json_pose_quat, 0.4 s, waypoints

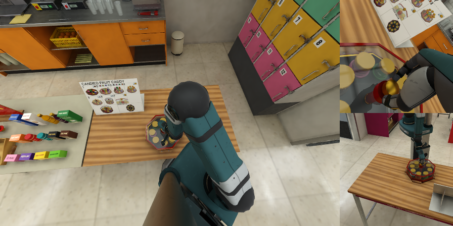R 130 397 126, 0 0 -100, 21 98 0, 21, tips 14 22 125, 16 71 126, 6 45 70. Base. Head 40 66. Camera -15 211 927, 31 26 -91, 64 -77 0
{"arm": {"position": [0.130, 0.397, 0.126], "rotation": [0.001, -0.107, -0.994, 0.000], "gripper": 0.021, "thumb": [0.014, 0.022, 0.125], "index": [0.016, 0.071, 0.126], "middle": [0.006, 0.045, 0.070]}, "base": [0.000, 0.000, 0.000], "head": [0.699, 1.150]}

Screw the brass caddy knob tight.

{"arm": {"gripper": 0.008, "thumb": [-0.004, 0.032, 0.124], "index": [0.033, 0.061, 0.126]}, "base": [0.000, 0.000, -0.001]}
